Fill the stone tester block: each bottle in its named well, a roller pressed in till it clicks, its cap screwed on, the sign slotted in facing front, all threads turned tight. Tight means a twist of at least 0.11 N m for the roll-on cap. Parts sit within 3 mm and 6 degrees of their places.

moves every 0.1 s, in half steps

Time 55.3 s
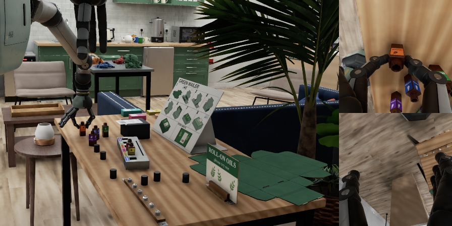C513 R461516466500600500494500600126t500425645i523574647m500574647r477574647e410443412 L400629731497600499592503539020t500522645i523403633m500484646r477403633e377501683

Li500506505r500506505
Li500507505r500507505
L498490498i500507504r500507504
L498476498i500507504r500507504
L503454492i500507504r500507504
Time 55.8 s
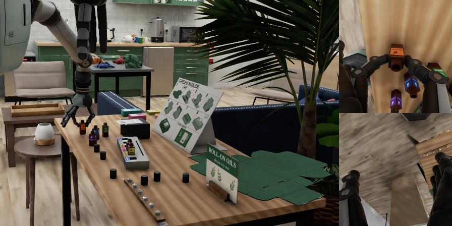C513 R461516466500600500494500600126t500425645i523574647m500574647r477574647e410443412 L400627731497600499592503539020t500521645i523412640m500483647r477412640e376500683

L512428482i500507504r500507504
L533418463502502500500i500507504r500507504
L558424438504504501500i500506503r500506503
L576442421504506501500
L585464412504508501500
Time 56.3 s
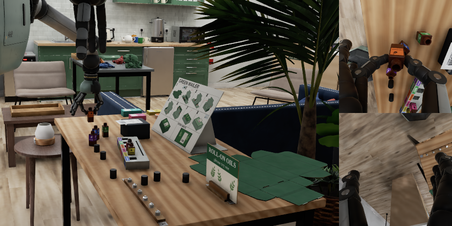C513 R461516466500600500494500600126t500425645i523574647m500574647r477574647e410443412 L414607716497600503593502536020t500521645i523421645m500483647r477421645e364494682

L592482407502508502500
L594496404502508502500
L590506405504506501500
L590512403504506499500
L588518405504508499500
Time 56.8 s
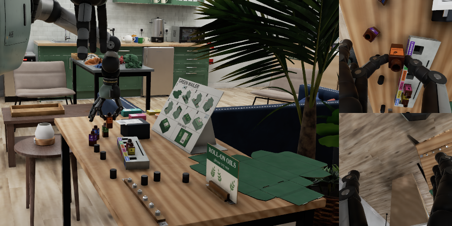C513 R461516466500600500494500600126t500425645i523574647m500574647r477574647e410443412 L440608691496600507596502529020t500521645i523422645m500483647r477421645e377497683

L588524405504508501500
L581528412504506501500
L572530424504506499500
L553528444
L528520468502502500500
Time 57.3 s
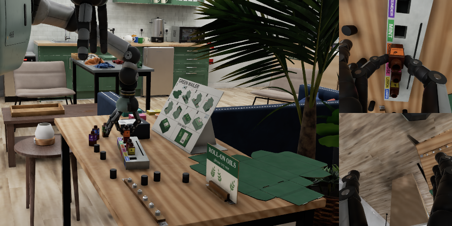C513 R462516466500600500494500600126t500425645i523574647m500574647r477574647e410443412 L459616672495599511597502524020t500521645i523422645m500483647r477421645e400505680

L510512485
L501504494
hold
hold
hold
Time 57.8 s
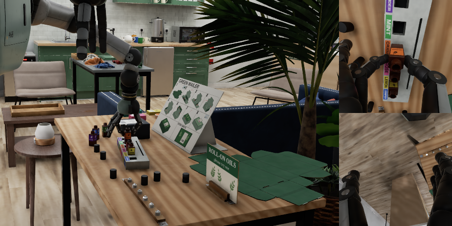C513 R461516466500600500494500600126t500425645i523574647m500574647r477574647e410443412 L460617671495599511597502524020t500521645i523422645m500483647r477421645e403506679

L499500496
L501502492
L501504492
L501504492
L501506492
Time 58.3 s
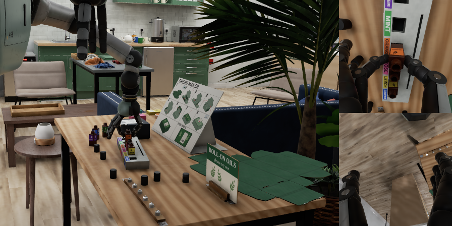C513 R461516466500600500494500600126t500425645i523574647m500574647r477574647e410443412 L460618669495599511597502524020t500521645i523422645m500483647r477421645e404507679

L499506494
L497506496
L498506498498502498500
L498506502494502499500
L497508506492500497500
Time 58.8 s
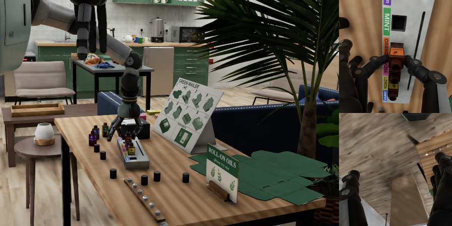C513 R461516466500600500494500600126t500425645i523574647m500574647r477574647e410443412 L461621669496600508597502523020t500521645i523422645m500483647r477421645e404508678

L495508507490500497500
L497506506490500497500
L499506504494500497500
L498508502496500499500
L496510501
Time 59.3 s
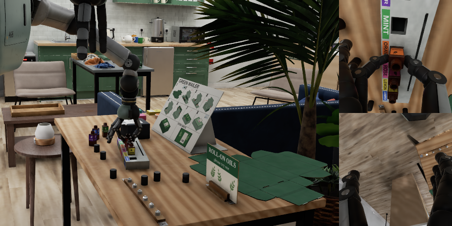C513 R461516466500600500494500600126t500425645i523574647m500574647r477574647e410443412 L460624670498600501597502523020t500521645i523422645m500483647r477421645e402508679

L498508498
L498504498
hold
hold
hold
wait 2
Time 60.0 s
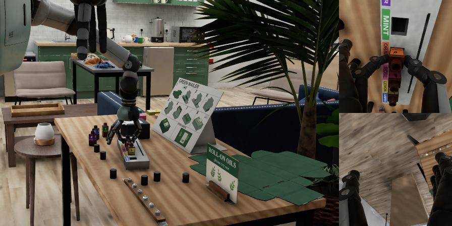C513 R461516466500600500494500600126t500425645i523574647m500574647r477574647e410443412 L460625670498600501597502523020t500521645i523422645m500483647r477421645e402509679

L498496500
hold
hold
hold
Lt500493498m500510497
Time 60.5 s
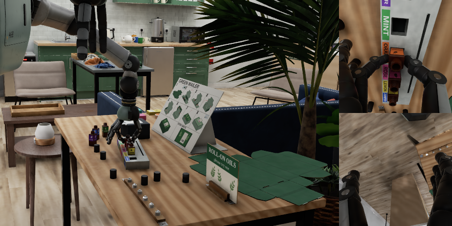C513 R461516466500600500494500600126t500425645i523574647m500574647r477574647e410443412 L460625670498600501597502523020t500521645i523422645m500483647r477421645e402509679

Lt500499500m500501500
L500498500500502500500t500501500m500499500
Lt500501500
L498498498m500500499
Lt500501500
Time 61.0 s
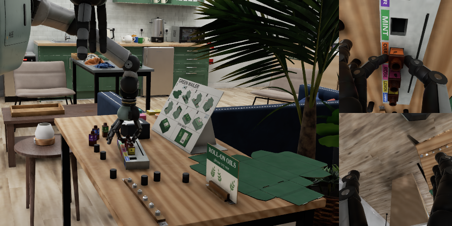C513 R461516466500600500494500600126t500425645i523574647m500574647r477574647e410443412 L460625670498600501598502522024t500523645i523422645m500481647r477421645e402509679

L498492498t500505500i500498499m500495500r500498499
L498482498500498498500t500510499i500488493m500489499r500488493
L498460500t500512500i500486492m500487500r500484491
L488442504500502500500t500511500i500486492m500488500r500484490
L458446520500516502500t500506500i500489492m500493500r500488491
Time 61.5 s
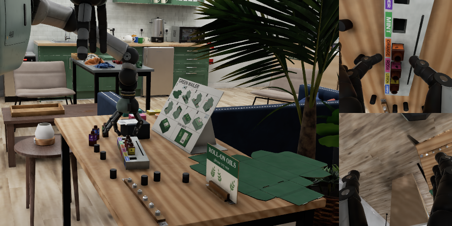C513 R461516466500600500494500600126t500425645i523574647m500574647r477574647e410443412 L458615671498600501598501520050t500535645i523407637m500468647r477405636e398505680

L428462538500530502500i500490492r500491493
L410484549498538500500i500492494r500494495
L406500551498540500500
L404508551498540502500
L410510549500538502500r500498498
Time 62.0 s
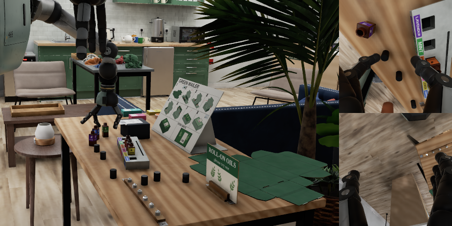C513 R461516466500600500494500600126t500425645i523574647m500574647r477574647e410443412 L434614685497600500599503484053t500537645i523397629m500466646r477400632e378498683

L419512543500534500500
L430512536500528500500e457488498
L449508525500520500500e471496498
L470504514500512500500e486498500
L487500506e498498498
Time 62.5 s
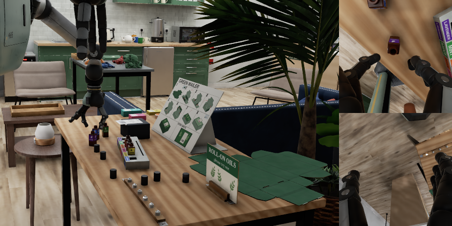C513 R461516466500600500494500600126t500425645i523574647m500574647r477574647e410444412 L420617693498600501594503465053t500536645i523398629m500466646r477400631e367494682

L496498501500502500500e500502500
L500498498
hold
L498500498t500498500m500502500
L494514501502500500500t500495500m500505500
L492528503502502500500
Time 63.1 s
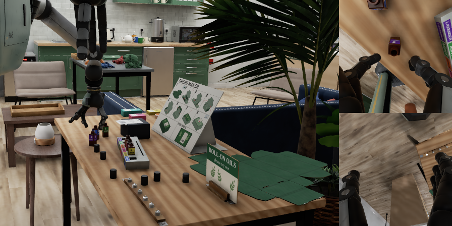C513 R461516466500600500494500600126t500425645i523574647m500574647r477574647e410444412 L420618693498600501593503464051t500535645i523398629m500467646r477400631e368495682

L494532503t500495500m500505500
L498528500t500495500m500505500
L498524498t500495500m500505500
L497520496t500495500m500505500
L498516498t500495500m500505500
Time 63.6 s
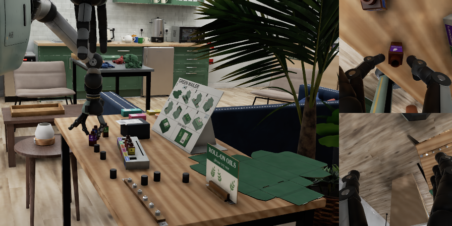C513 R461516466500600500494500600126t500425645i523574647m500574647r477574647e410444412 L419626693497600501593503464036t500528645i523398629m500474646r477400631e372497683

L498510498t500495500m500505500
L498504498t500495500m500505500
Lt500495500m500505500r500498498
Lt500495500m500505500
Lt500495500m500505500
Lt500497499m500504499
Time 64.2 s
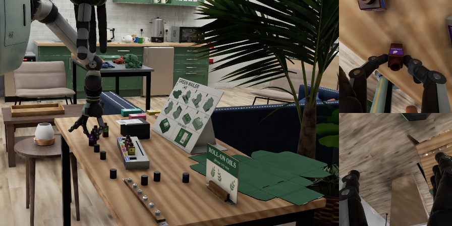C513 R461516466500600500494500600126t500425645i523574647m500574647r477574647e410444412 L419628693497600501593503464023t500521645i523398629m500481647r477400632e374498683

Lt500493497i500502502m500511495r500499499
Lt500489495i500506505m500518492r500503502
Lt500488495i500507506m500519492r500506504
Lt500487496i500507505r500506505
Li500506505r500504503
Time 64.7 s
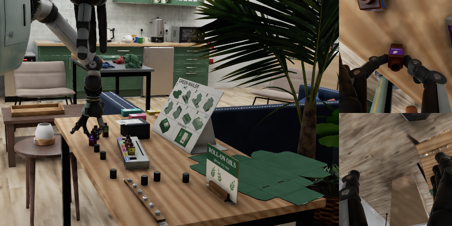C513 R461516466500600500494500600126t500425645i523574647m500574647r477574647e410444412 L419628693497600501593503464020t500520645i523405636m500482646r477409639e374498683

L500496498i500507505
L500486498i500507504m500519493r500501501
L502476498
L516462498502492500500i500505503r500501501
L538450501504480499500i500507504
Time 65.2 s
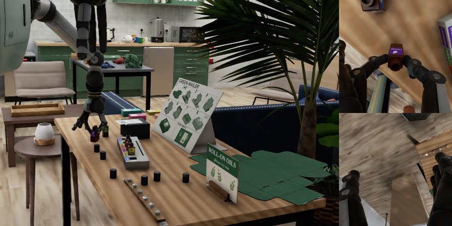C513 R461516466500600500494500600126t500425645i523574647m500574647r477574647e410444412 L422622693498600502595503468020t500520645i523414641m500482646r477411640e372497683

L563452502506468499500
L583464501508458499500
L591476502510454501500
L595484501510454501500
L581494501508458501500
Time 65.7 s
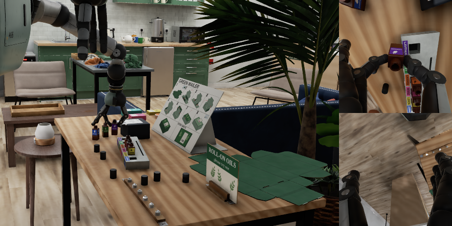C513 R461516466500600500494500600126t500425645i523574647m500574647r477574647e410443412 L443615695496600508600504504020t500520645i523419644m500482646r477411640e385501683

L569500501508464501500e575520488
L544506500506478501500e557512488
L522508499504490499500e537506493
L506506499502496500500e516504496
hold
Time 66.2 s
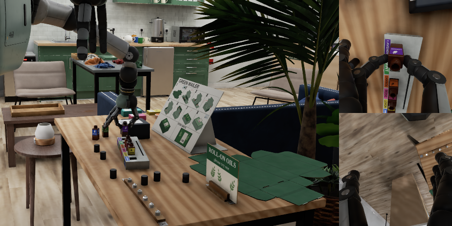C513 R461516466500600500494500600126t500425645i523574647m500574647r477574647e410444412 L454616695493599511597504523020t500520645i523419644m500482646r477411640e398504680

hold
hold
L500498498
L501502496502500498500
L501506494
L501506494502500498500
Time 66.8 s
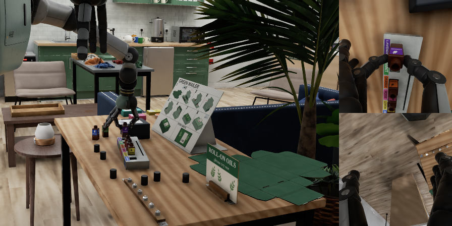C513 R461516466500600500494500600126t500425645i523574647m500574647r477574647e410443412 L455618695494599512597503523020t500520645i523419644m500482646r477411640e398505680

L501506494
L499506492
L499506492
L499506494
L498506498498500498500
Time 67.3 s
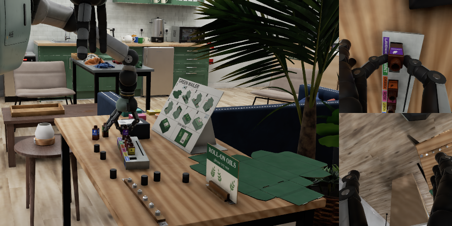C513 R461516466500600500494500600126t500425645i523574647m500574647r477574647e410443412 L455620693494599512597503523020t500520645i523419644m500482646r477411640e399505680

L498506502492500497500
L497506506490500497500
L497506506492500497500
L497506505492500497500
L496506503494500497500
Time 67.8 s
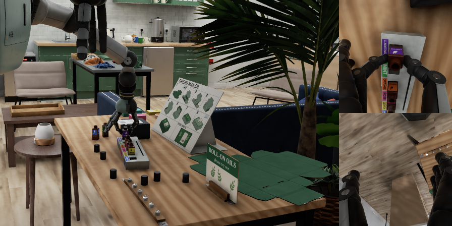C513 R461516466500600500494500600126t500425645i523574647m500574647r477574647e410443412 L455622695496600505597502523020t500520645i523419644m500482646r477411640e398506680

L496508503496500499500
L498508500
L498508498
L498504498
L498500498
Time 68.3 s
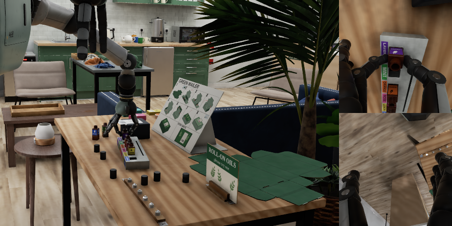C513 R461516466500600500494500600126t500425645i523574647m500574647r477574647e410443412 L455625695497600502597502523020t500520645i523419644m500482646r477411640e399507680

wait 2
Lt500493498i500501500m500511497
L498500498498502500500t500499500i500501500m500501500
Lt500501500i500499500m500499500
Li500499500
Lt500501500
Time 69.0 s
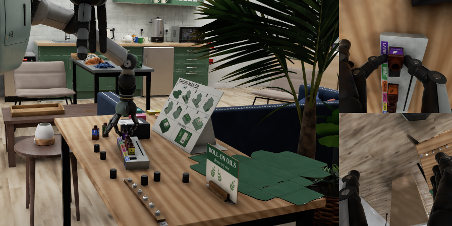C513 R461516466500600500494500600126t500425645i523574647m500574647r477574647e410443412 L455625695497600501598503522024t500522645i523419644m500480647r477411640e399507680

L498496498502502500500t500501500m500499500
L498490498t500504500m500496500
L498482498500498498500t500509500i500490494m500490500r500493495
L498462500t500511500i500484490m500489500
L492444503500500500500t500511500i500484489m500489500r500494495
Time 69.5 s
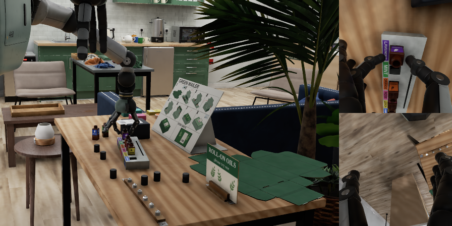C513 R461516466500600500494500600126t500425645i523574647m500574647r477574647e410443412 L454621695498600502597502522039t500529645i523411640m500472647r477406637e397505680

L468446516500512500500i500490492r500495496
L438460535498522500500i500493494
L421478545498528500500i500494495r500495496
L416496548498532500500
L414508548498532502500r500496497
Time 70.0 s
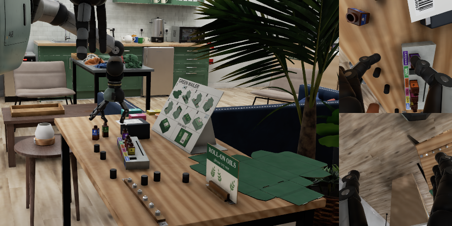C513 R461516466500600500494500600126t500425645i523574647m500574647r477574647e410443412 L441613703498600501600502505052t500536645i523399630m500466647r477402634e382499683

L418510548498530502500r500496496
L425512541498526500500
L436510535500522500500
L455508524500516500500
L472504514500510500500r500499499
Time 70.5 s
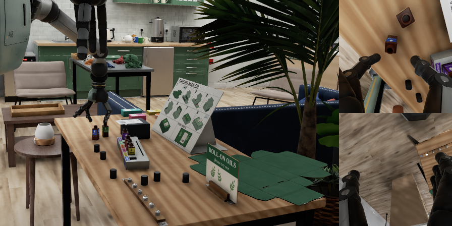C513 R461516466500600500494500600126t500425645i523574647m500574647r477574647e410443412 L420617715497600500598503479053t500536645i523398629m500466647r477398630e374497683

hold
L496498499
hold
hold
L496514499t500498500m500502500
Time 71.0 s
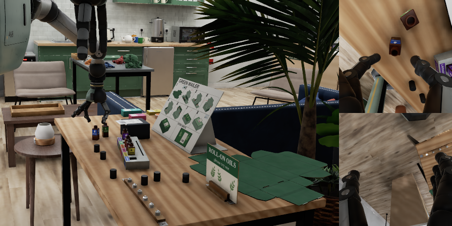C513 R461516466500600500494500600126t500425645i523574647m500574647r477574647e410443412 L419617716497600500597503477053t500536645i523398629m500466647r477398629e373497683

L494530499t500495500m500505500
L496534499
L498530498502498500500t500495500m500505500
L498524498t500494500m500505500
L498520498t500494500m500505500
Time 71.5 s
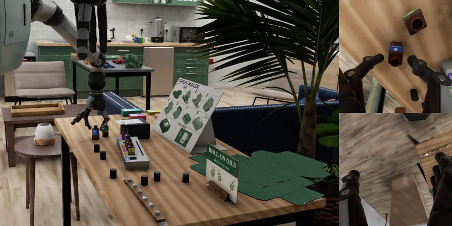C513 R461516466500600500494500600126t500425645i523574647m500574647r477574647e410443412 L419626716497600501597503478041t500531645i523398629m500472647r477398629e378500683

L498514498t500494500m500505500
L499510496t500494500m500505500
Lt500494500m500505500
Lt500494500m500505500
Lt500494500m500505500
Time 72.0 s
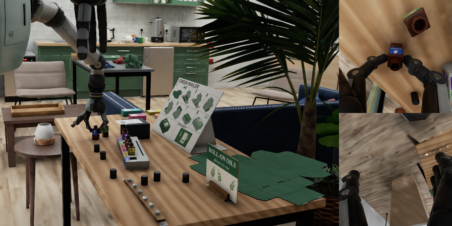C513 R461516466500600500494500600126t500425645i523574647m500574647r477574647e410443412 L418629716497600501597503478025t500522645i523398629m500479647r477398629e380501683

Lt500494500m500505500
Lt500497499m500504499
Lt500493497i500503503m500512496r500503503
Lt500489495i500506505m500519492r500505504
Lt500487495m500520492r500506505
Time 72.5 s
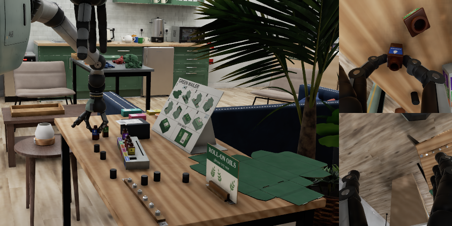C513 R461516466500600500494500600126t500425645i523574647m500574647r477574647e410443412 L418629716497600501597503478021t500519645i523401633m500481647r477401632e380501683

Lt500487495i500506505m500521492r500506505
Lt500487495i500506505r500506505
L498496498i500507505r500507505
L499486496r500507504
L506472487r500507504
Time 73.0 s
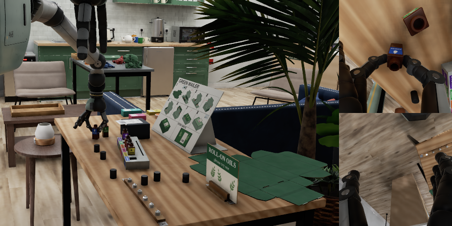C513 R461516466500600500494500600126t500425645i523574647m500574647r477574647e410443412 L419627716497600501597503478020t500519645i523410639m500481647r477411639e379501683

L521460463502494500500i500505503r500507504
L537452434502490500500i500505503r500507504
L551450412502486500500i500505503r500507504
L559450401504484499500i500504502r500507503
L564450392504484499500
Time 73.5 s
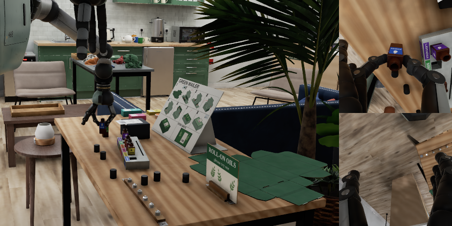C513 R461516466500600500494500600126t500425645i523574647m500574647r477574647e410443412 L431614695497600504599503489020t500519645i523416643m500481647r477421644e375497683

L562454393504484501500
L562460393504484501500i500503501
L564464390502484502500
L566468388502484500500e580518495
L566474388504482501500i500503501e595516487
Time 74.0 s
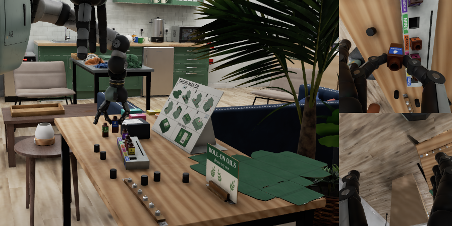C513 R461516466500600500494500600126t500425645i523574647m500574647r477574647e410443412 L449604665496600507600504505020t500519645i523420644m500481647r477423645e388500682

L566480390504482501500e604516480
L565492384502482502500e615520468
L565508384502482502500e625506457
L560528393504484501500e631498442
L546548421504488501500e605504443
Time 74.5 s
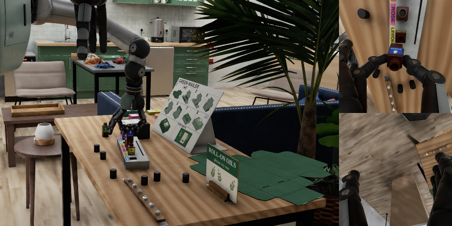C513 R461516466500600500494500600126t500425645i523574647m500574647r477574647e410443412 L467606636492599511598505520020t500519645i523422645m500481647r477423645e420502672

L527564450502492500500e570518454
L511554476
L501534492
L498516500
hold
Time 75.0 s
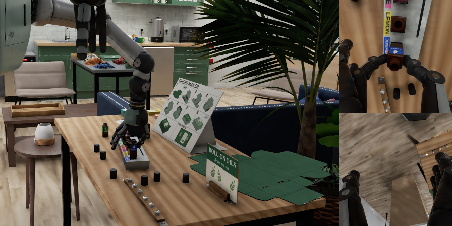C513 R461516466500600500494500600126t500425645i523574647m500574647r477574647e410444412 L470617632492599511597505523020t500519645i523422645m500481647r477423645e430507665

hold
hold
hold
L498502500500498500500
L498506500
